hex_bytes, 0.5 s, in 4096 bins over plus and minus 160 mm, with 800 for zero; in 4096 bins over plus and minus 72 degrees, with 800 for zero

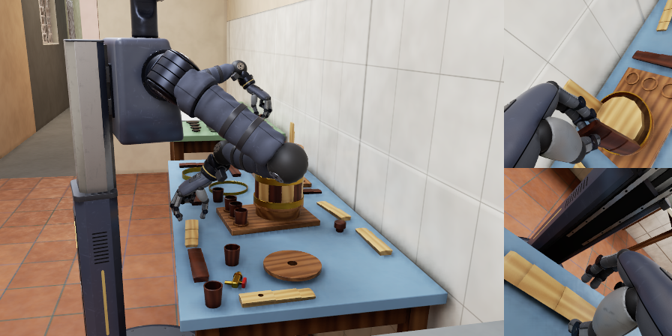R -174 507 1261, -1 99 15, -99 0 -12, 51, tips 15 14 124, 24 80 125, 6 80 125, -10 40 66, -21 40 59. L 41 308 1888, 0 100 -1, -96 1 29, 5, tips 15 -37 124, 25 -57 126, 5 -57 125, -10 -43 56, -22 -42 50. Base. Camera 559, 0 27 96, 100 -2 0

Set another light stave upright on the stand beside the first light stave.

8397FE9757F87FF7FA8498017ED8017F97F38008067F17FA8017FF8038008008007FF7A48708127FC804FFF800800800800800800800800800800800800800800800800800800
